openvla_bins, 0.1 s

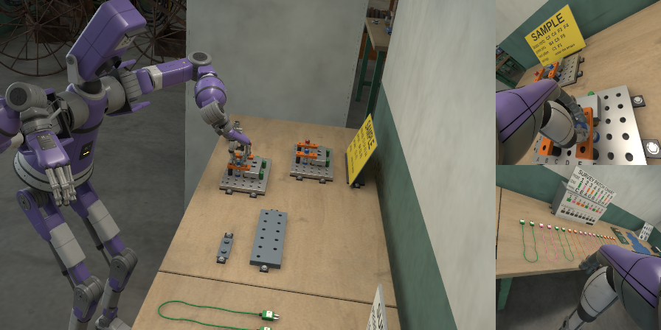R -446 54 1158, -7 87 48, 64 41 -65, 96, tips 15 -12 123, 21 106 124, 4 106 125, -13 107 122. L -35 -16 1821, -8 87 48, -95 9 -31, 9, tips 16 -35 124, 24 -58 125, 6 -59 125, -10 -40 59. Base. Camera 954, 7 -87 -48

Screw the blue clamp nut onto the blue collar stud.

128 128 128 128 128 128 255 128 128 128 128 128 128 128 128 128 128 128 128 128 128 129 125 162 147 0 127 128 129 128 128 128 128 128 128 128 128 126 128 128 128
